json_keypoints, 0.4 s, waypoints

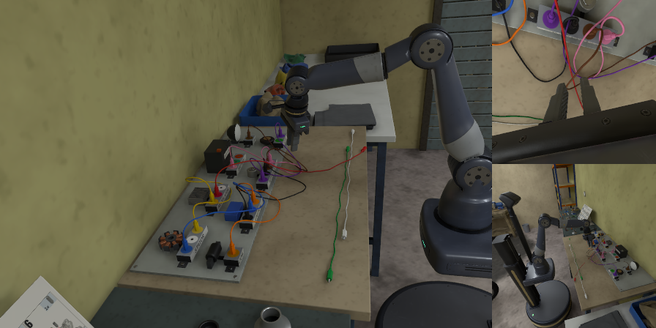R 568 -45 137, 16 -19 -97, 50 -83 24, 21. Base. Camera 372 1089 684, 26 -85 -46, -96 -24 -11
{"arm": {"points": [549.2, -22.7, 253.1, 557.8, -28.1, 131.8, 578.5, -62.3, 141.8]}, "base": [0.0, 0.0, 0.000]}

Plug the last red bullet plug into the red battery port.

{"arm": {"points": [473.8, -85.7, 241.8, 447.6, -122.8, 128.8, 478.4, -148.8, 137.8]}, "base": [-0.1, 0.2, 0.000]}
